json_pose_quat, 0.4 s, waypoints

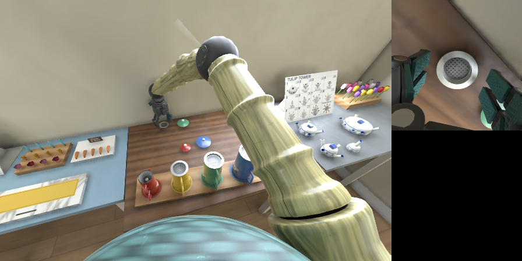R 855 187 841, 1 0 -100, 66 -75 0, 84. Base. Camera 131 -3 1488, 70 -2 -71, -3 -100 0
{"arm": {"position": [0.855, 0.187, 0.841], "rotation": [0.000, 0.936, 0.352, 0.004], "gripper": 0.084}, "base": [0.000, 0.000, 0.000]}

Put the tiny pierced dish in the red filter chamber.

{"arm": {"position": [0.857, 0.188, 0.825], "gripper": 0.082}}
